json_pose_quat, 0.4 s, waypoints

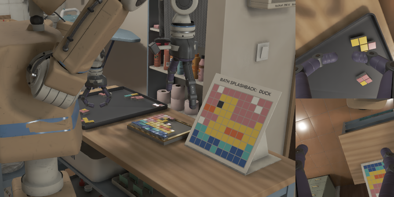R 335 -268 358, 0 0 -100, 0 100 0, 126, tips 0 -74 146, 0 74 147. L 285 463 78, 2 -1 -100, -98 20 -2, 22, tips 0 19 130, 0 -19 131. Base. Camera -92 -1208 688, 32 89 -32, 94 -34 1
{"right": {"position": [0.335, -0.268, 0.358], "rotation": [0.001, 0.000, -1.000, 0.000], "gripper": 0.126, "thumb": [0.000, -0.074, 0.146], "index": [0.000, 0.074, 0.147]}, "left": {"position": [0.285, 0.463, 0.078], "rotation": [0.004, -0.631, 0.776, -0.009], "gripper": 0.022, "thumb": [0.000, 0.019, 0.130], "index": [0.000, -0.019, 0.131]}, "base": [0.000, 0.000, 0.000]}

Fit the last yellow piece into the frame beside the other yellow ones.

{"left": {"position": [0.245, 0.506, 0.033], "rotation": [-0.001, -0.706, 0.708, -0.001]}}
